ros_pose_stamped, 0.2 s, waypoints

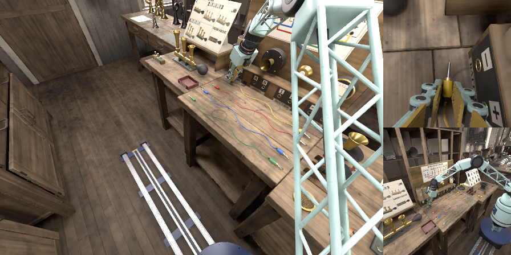R 1040 346 28, 25 22 -94, 73 -69 3, 20. Camera 53 239 603, 61 25 -75, 37 -93 0
pose: {position: {x: 1.0404, y: 0.3459, z: 0.0282}, orientation: {x: -0.903, y: -0.393, z: -0.164, w: 0.052}}
gripper: {position: 0.0197}

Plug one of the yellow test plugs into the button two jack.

pose: {position: {x: 1.0407, y: 0.3459, z: 0.0279}, orientation: {x: -0.903, y: -0.393, z: -0.165, w: 0.051}}
gripper: {position: 0.0001}
